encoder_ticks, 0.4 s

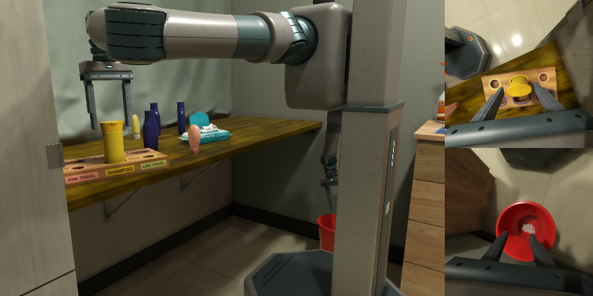R joints 28 57 -114 49 -48 30 -128, 165 -649 315, -29 9 -95, 95 14 -28, 60. L joints 58 84 -49 115 -88 103 14, 433 531 897, -5 2 -100, 28 96 0, 83. Torso joints 602. Base. Camera -358 1064 1025, 59 -78 -22, -80 -61 -1
2364,2696,748,2607,1502,2394,590,60,2706,3005,1494,3356,1042,3215,2205,83,602,0,0,2048

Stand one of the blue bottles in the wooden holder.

2581,2877,619,2942,1195,2378,870,60,2731,2992,1511,3365,1051,3249,2180,70,603,0,0,2048
